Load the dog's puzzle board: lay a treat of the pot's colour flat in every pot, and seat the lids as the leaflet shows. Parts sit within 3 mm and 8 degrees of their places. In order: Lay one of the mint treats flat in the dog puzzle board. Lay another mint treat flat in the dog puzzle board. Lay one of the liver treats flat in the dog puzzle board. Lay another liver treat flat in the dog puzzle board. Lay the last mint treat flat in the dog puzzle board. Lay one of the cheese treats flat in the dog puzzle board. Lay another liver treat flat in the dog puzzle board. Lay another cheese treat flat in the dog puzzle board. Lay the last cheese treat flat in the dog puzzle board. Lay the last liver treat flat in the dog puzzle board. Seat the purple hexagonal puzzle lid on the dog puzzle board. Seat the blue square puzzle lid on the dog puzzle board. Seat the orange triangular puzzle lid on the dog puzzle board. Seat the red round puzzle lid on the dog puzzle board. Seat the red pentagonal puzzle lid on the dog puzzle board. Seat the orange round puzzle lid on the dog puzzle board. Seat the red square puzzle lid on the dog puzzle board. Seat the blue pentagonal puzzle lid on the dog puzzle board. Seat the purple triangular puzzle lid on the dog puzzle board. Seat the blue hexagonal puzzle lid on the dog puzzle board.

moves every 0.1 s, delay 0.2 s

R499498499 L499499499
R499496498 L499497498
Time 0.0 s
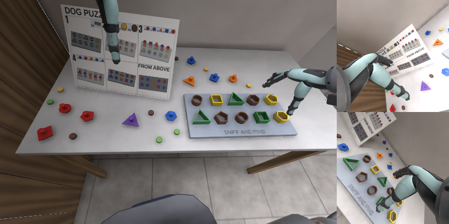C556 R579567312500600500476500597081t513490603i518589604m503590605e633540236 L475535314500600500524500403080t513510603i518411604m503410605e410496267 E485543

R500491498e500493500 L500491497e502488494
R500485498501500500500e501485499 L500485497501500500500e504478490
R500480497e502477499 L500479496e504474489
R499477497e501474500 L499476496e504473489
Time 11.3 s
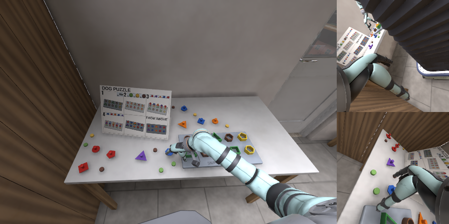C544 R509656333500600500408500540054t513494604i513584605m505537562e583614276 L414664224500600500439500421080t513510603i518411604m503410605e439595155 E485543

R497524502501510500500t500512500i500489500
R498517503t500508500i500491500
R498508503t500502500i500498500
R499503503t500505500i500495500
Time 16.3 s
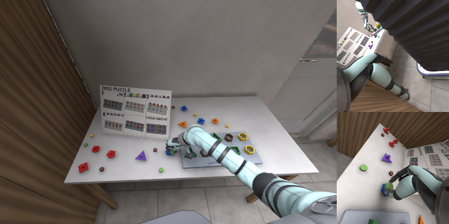C544 R511660344500600500407500537008t512525604i517554605m505537554e580612283 L414665224500600500439500421080t513510603i518411604m503410605e439595155 E485543

R540500505e521494491
R532503503
R518506502
R506507501
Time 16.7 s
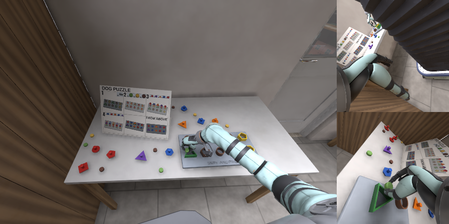C544 R528660346500600500407500537008t514525604i517554605m505538553e590609280 L414664224500600500439500421080t513510603i518411604m503410605e439595155 E485543

R499507500
R499506500
hold
hold
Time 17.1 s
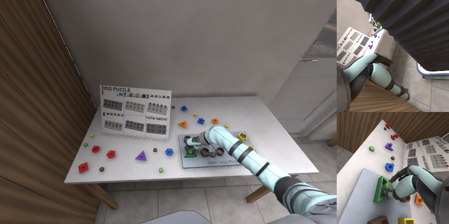C544 R530664346500600500407500537008t515525604i517554605m505538553e590609279 L414664224500600500439500421080t513510603i518411604m503410605e439595155 E485543

hold
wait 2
R500500501t502511497i499488496
R500501502t499500500i500499500
Rt500499500i501501500
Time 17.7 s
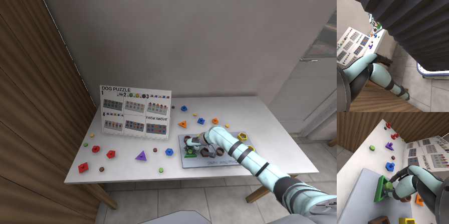C544 R530664346500600500407500537009t515525604i516554605m505538553e590609279 L414664224500600500439500421080t513510603i518411604m503410605e439595155 E485543

Rt500499500i501502500
Rt501499499i501503500
Rt500498499i500503500
R500498500t499493500i499509501m500499504
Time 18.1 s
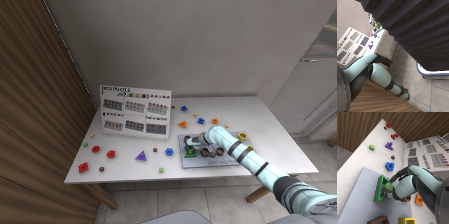C544 R530664347500600500407500537012t515522604i517556605m505538553e589609280 L414664224500600500439500421080t513510603i518411604m503410605e439595155 E485543

R500495500i499511500m500500505
R500486500i497507500m500500505
R500479500t499498500i497500500m500500505
R500485500m500500504
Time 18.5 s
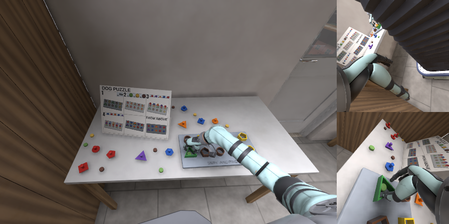C544 R530661347500600500407500537023t514516604i515565605m505537557e591608280 L414664224500600500439500421080t513510603i518411604m503410605e439595155 E485543

R500494500t499500500m500499504
hold
Rm500500501
R501500499500501500500t500498500i500503500
